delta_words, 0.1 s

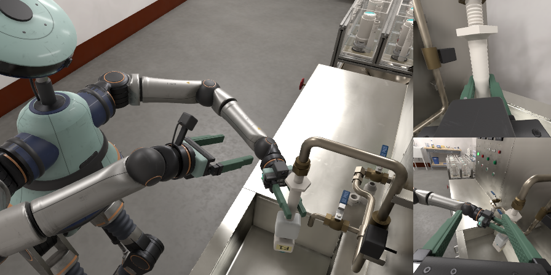R 60 540 601, 72 36 60, 64 0 -77, 80. L 214 704 559, 18 0 -98, -98 0 -18, 25. Camera 1150, 0 65 76, 100 -1 0

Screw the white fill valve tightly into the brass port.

R right 1 near 1 tipaway 0 L right 4 down 1 near 1 tipaway 1 ccw 16 close 5
